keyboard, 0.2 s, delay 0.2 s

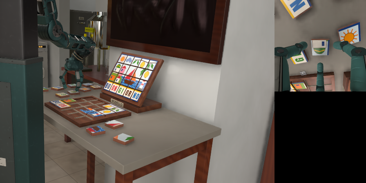R -321 355 1430, -1 100 0, 100 1 5, 74, tips 0 -45 152, 39 23 152, -39 22 153. Base. Camera 1195, 2 24 97, 100 -6 0

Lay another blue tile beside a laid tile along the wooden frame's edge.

> a1 f2 x2 thumb 0 2 0 index -2 -1 0 middle 1 -1 0
